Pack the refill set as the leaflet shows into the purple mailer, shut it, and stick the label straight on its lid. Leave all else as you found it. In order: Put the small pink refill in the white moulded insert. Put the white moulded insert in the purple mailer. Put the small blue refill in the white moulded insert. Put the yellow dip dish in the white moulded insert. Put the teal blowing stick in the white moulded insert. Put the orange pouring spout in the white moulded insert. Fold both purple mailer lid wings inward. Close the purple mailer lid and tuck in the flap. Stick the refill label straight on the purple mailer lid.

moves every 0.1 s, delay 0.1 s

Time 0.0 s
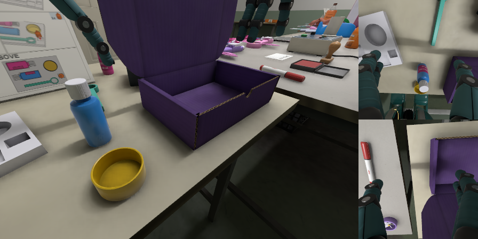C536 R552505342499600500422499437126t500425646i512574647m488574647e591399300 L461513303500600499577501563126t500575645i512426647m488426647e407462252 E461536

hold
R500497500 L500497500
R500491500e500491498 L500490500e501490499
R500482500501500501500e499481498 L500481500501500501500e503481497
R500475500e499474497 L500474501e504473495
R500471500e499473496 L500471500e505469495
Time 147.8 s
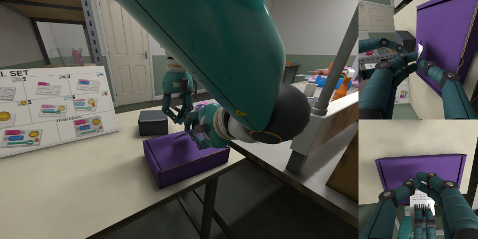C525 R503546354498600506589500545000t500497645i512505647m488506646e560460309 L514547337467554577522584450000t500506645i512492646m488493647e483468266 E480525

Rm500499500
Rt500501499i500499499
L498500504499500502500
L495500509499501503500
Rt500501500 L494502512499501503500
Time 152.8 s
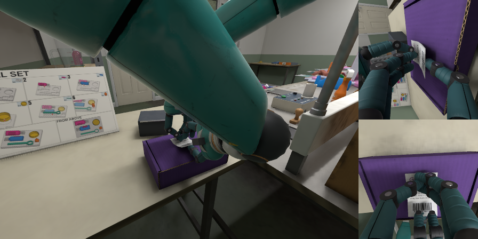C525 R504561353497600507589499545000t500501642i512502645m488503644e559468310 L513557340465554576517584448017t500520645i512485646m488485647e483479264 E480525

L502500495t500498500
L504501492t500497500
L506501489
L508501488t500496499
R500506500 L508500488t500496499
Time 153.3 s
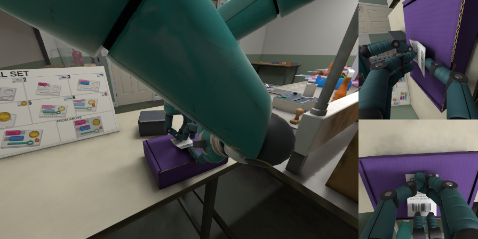C525 R504561352497600507589499545000t500501642i512501644m488502644e559468309 L513557337465554577517584448017t500519646i512485646m488485647e484478264 E480525

L508500488
L508500488
L507499486
L502496485500501500500
R501507500 L494492483499504500500t500501500
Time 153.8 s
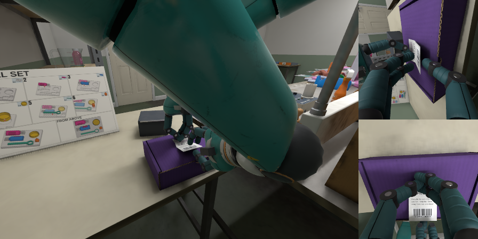C525 R503561352497600507589500545000t500502642i512501644m488502643e559468310 L517557331465554577517584448013t500515645i512485646m488485647e485477264 E480525

L483487482499508500500
R501507500500500500500 L474484482500511500500
L469485484500512501500
L468487487500512501500
L468490489500512500500
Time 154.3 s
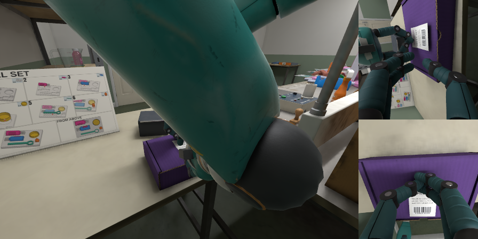C525 R504561352497600507589500545000t500502642i512501645m488502643e559468310 L508550322478554581508584446014t500516646i512485646m488485647e472462268 E480525

L471492491499511500500
L475494492499509500500
L483496495500506500500
hold
L498500501
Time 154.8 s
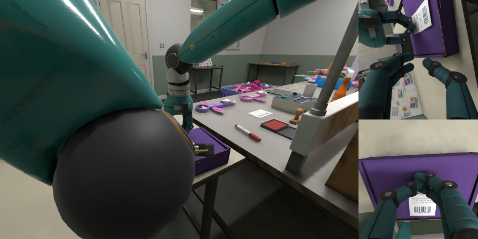C525 R504561352497600507589500545000t500502642i512501644m488502643e559468310 L495546316492554584498584445014t500516646i512485646m488485647e457451268 E480525

hold
hold
L500500501
hold
L501500502
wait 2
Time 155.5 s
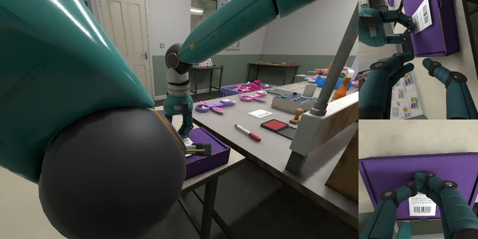C525 R503561352497600507589500545000t500502642i512501644m488502643e559468310 L494545316493554584498584446014t500516646i512485646m488485647e457451268 E480525

hold
R501506500
R501505500
R503504498
R505504494
R507504490
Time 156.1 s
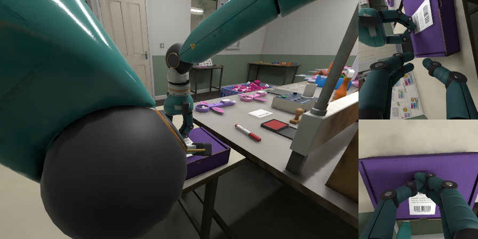C525 R504561352497600507589500545000t500501642i512501645m488502643e560468310 L494545316493554584498584445014t500516646i512485646m488485647e457451268 E480525

R508504489
R508504489
R507504489
R506504491
R504504494
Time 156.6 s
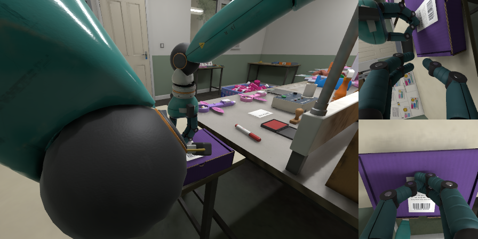C525 R507561347497600507589500545000t500501642i512502645m488502643e564465310 L494545316493554584498584446014t500516646i512485646m488485647e457451268 E480525

L500501500
hold
hold
R501498499
R503495496
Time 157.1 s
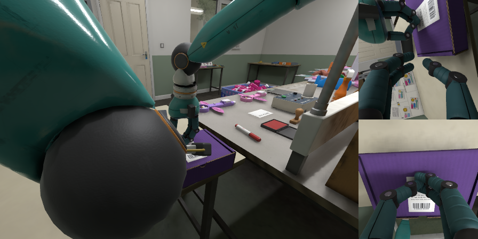C525 R508561346497600507589500545000t500501642i512502645m488502644e565464310 L494545316493554584498584445014t500516646i512485646m488485647e457451267 E480525

R508495484497500499500
R514498474494500497500
R512503477
R507505486498500499500
R502504493
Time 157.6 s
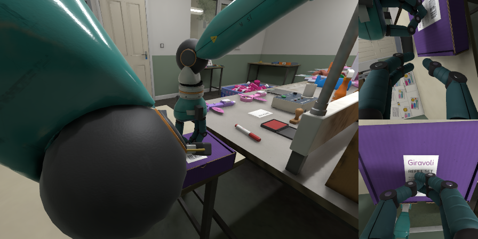C525 R512560337500600502589500546000t500502642i512502645m488502644e569461310 L494545316493554584498584446014t500516646i512485646m488485647e457451268 E480525

hold
Rt500514492i500487494m500489495
Rt500507495i500492496m500494497
Rt500501499i500497499m500499500
Rt500496501i500502501m500504502
R500501500t500497501
hold
Rt500498500i500501500
